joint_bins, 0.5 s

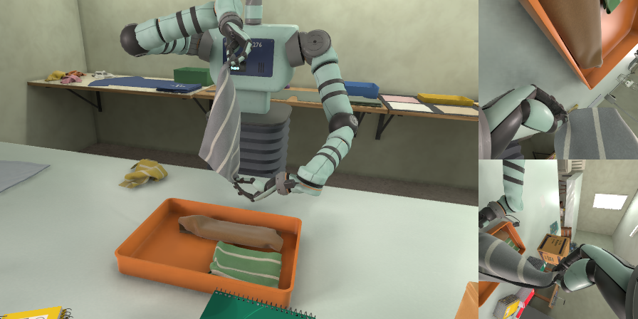R joints 88 32 -54 116 74 -105 39, 476 43 407, 71 -23 -66, 30 95 0, 0, tips 9 41 101, 18 37 103, 7 46 105. L joints 32 29 -33 64 141 -77 103, 482 71 90, 1 -93 37, 0 37 93, 0, tips 14 -37 102, 18 -43 104, 7 -44 104. Torso joints 280. Base. Camera 1253 263 470, -90 -22 -37, -25 97 3

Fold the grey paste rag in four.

127 134 130 131 137 123 139 0 128 128 128 128 128 128 128 128 128 111 137 137 161 97 161 109 0 128 128 128 128 128 128 128 128 128 128 128 128 128
